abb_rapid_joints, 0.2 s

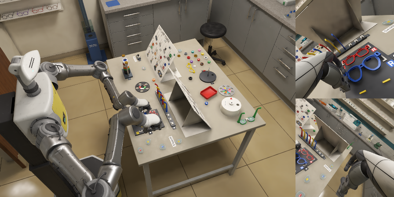R joints 57 81 -47 137 62 -75 65, 568 -274 309, 0 1 -100, 99 14 0, 9, tips 17 33 122, 18 70 123, 7 47 80, -11 43 71. L joints 51 35 -77 108 19 -84 92, 612 64 25, -1 2 -100, -100 -9 1, 1, tips 18 -39 122, 19 -64 123, 7 -49 68, -11 -46 60. Torso joints 808. Base. Camera 394 -929 1298, 16 65 -74, 95 -31 -7
T_ROB_R: MoveAbsJ [56.8,80.9,-47.3,136.9,62.5,-74.8,64.7], vmax, fine, tool0;
T_ROB_R: g_MoveTo 9.4;
T_ROB_R: Set_thumb [16.7,32.6,122.4];
T_ROB_R: Set_index [18.4,69.7,123.3];
T_ROB_R: Set_middle [7.0,46.6,80.0];
T_ROB_R: Set_ring [-10.8,43.2,71.3];
T_ROB_L: MoveAbsJ [51.0,34.8,-76.9,108.3,19.4,-84.1,91.9], vmax, fine, tool0;
T_ROB_L: g_MoveTo 0.6;
T_ROB_L: Set_thumb [17.9,-39.3,121.7];
T_ROB_L: Set_index [18.8,-63.5,122.8];
T_ROB_L: Set_middle [6.9,-48.7,67.6];
T_ROB_L: Set_ring [-10.7,-46.4,59.9];
Set_torso [807.5];
Set_base [0.0,0.0,0.0];

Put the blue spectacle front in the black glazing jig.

T_ROB_R: g_MoveTo 9.1;
T_ROB_R: Set_thumb [17.0,32.6,122.4];
T_ROB_R: Set_index [18.4,69.6,123.2];
T_ROB_R: Set_middle [7.0,46.7,80.2];
T_ROB_R: Set_ring [-10.8,43.2,71.4];
T_ROB_L: MoveAbsJ [51.2,35.2,-77.2,108.6,19.5,-83.6,90.8], vmax, fine, tool0;
T_ROB_L: g_MoveTo 0.0;
T_ROB_L: Set_thumb [24.9,-62.5,110.6];
T_ROB_L: Set_index [23.3,-42.5,110.8];
T_ROB_L: Set_middle [6.9,-48.5,67.8];
T_ROB_L: Set_ring [-10.7,-45.6,60.5];
Set_base [0.1,-0.1,0.0];
